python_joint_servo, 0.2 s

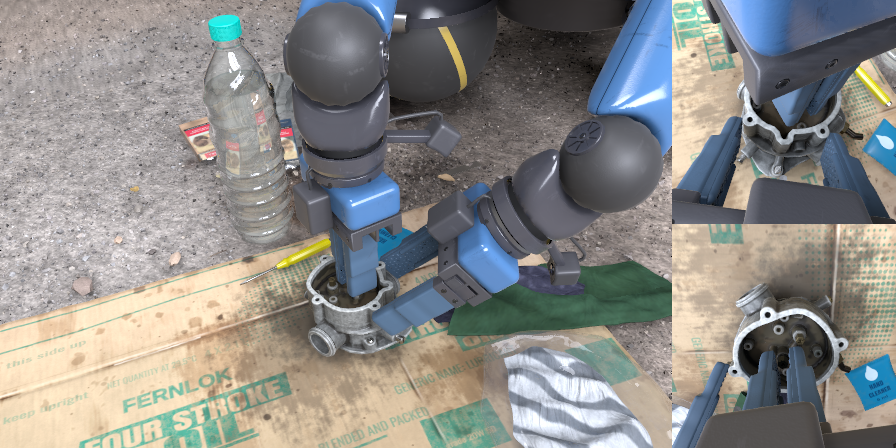R joints -15 36 38 0 -74 51, 601 -77 69, 0 0 -100, -58 -81 0, 11. L joints -11 30 30 61 -50 -98, 595 -40 56, 24 -73 -64, -95 -31 0, 66. Torso joints 20. Camera 1003 143 491, -68 -40 -62, -44 89 -9
right.servo_j([-0.262, 0.632, 0.667, -0.003, -1.299, 0.884])
right.gripper.move(0.011)
left.servo_j([-0.200, 0.523, 0.531, 1.059, -0.866, -1.703])
left.gripper.move(0.066)
torso.move(0.020)

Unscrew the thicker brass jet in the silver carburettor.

right.servo_j([-0.263, 0.640, 0.652, -0.002, -1.295, 1.363])
left.servo_j([-0.201, 0.525, 0.528, 1.058, -0.866, -1.704])
left.gripper.move(0.057)
